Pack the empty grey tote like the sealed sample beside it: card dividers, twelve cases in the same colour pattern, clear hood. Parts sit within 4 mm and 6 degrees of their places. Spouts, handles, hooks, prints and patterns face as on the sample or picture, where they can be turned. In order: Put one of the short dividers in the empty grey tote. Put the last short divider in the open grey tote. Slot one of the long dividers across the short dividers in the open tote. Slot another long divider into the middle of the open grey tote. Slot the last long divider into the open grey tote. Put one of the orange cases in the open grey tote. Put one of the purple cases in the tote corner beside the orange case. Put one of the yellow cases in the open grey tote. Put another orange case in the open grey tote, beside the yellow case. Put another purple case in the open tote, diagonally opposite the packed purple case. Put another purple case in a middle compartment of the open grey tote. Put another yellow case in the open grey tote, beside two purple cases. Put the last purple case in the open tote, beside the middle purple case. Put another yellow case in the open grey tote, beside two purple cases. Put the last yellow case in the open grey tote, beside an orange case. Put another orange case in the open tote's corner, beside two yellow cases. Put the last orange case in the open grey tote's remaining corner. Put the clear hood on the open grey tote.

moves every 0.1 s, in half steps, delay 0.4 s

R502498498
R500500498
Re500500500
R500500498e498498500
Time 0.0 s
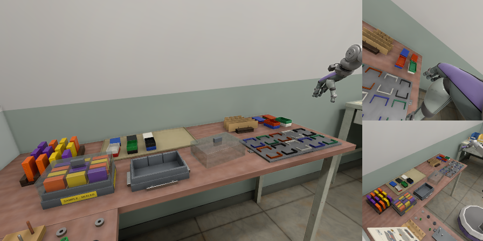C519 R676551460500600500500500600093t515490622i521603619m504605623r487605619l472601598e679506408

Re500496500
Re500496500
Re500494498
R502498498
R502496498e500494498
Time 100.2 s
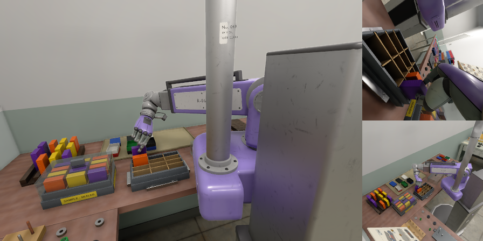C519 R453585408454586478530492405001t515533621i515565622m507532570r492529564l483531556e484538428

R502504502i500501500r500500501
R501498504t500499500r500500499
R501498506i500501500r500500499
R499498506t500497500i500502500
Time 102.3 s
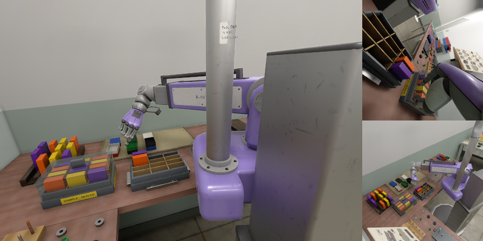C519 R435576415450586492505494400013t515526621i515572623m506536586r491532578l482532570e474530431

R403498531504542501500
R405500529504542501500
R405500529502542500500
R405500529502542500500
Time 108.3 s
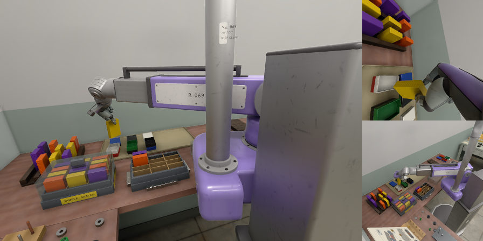C519 R417565446531587539423499564002t515532622i516564622m507533570r492528564l483531556e449520402

R611512505500544498500
R611512503500542498500
R606512501500538498500
R591512501498532498500
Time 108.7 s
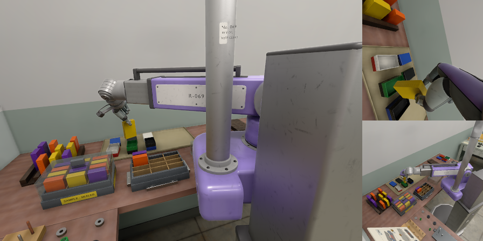C519 R437567446541587528444500583002t515532622i516564622m507533570r492528564l483531556e459522401

R565510502498522498500
R534504502
R512500500
hold
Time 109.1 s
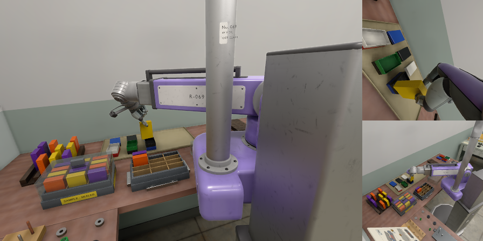C519 R457569446547587517466500594002t515532622i516564622m507533570r492528564l483531556e469524402

R502500500t502514495r500501498
hold
hold
B497498500
B488492500
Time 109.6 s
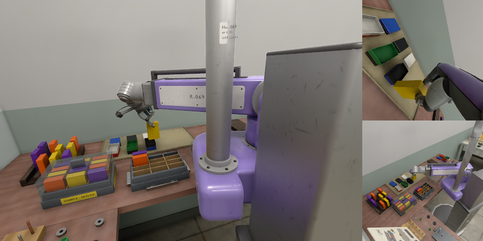C519 R461570446548587514471500596002t515532622i516564622m507533570r492528564l483531556e471524402

B476484500
B463476500
B455471500
B449467500
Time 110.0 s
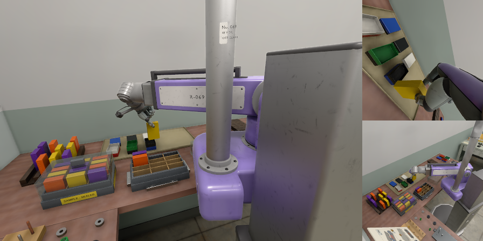C519 R461570446548586514471501596002t515532622i516564622m507533570r493529564l483531556e472524401

B449467500
B453469500
B460474500
B470480500
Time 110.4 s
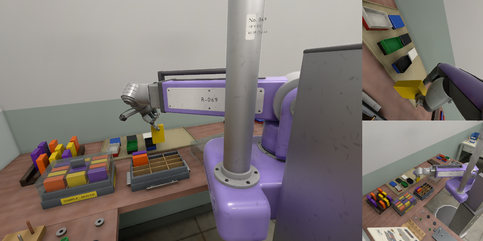C519 R472570430548586514471500596002t515532622i516564622m507533570r493529564l483531556e484524383

B482489500
hold
hold
hold
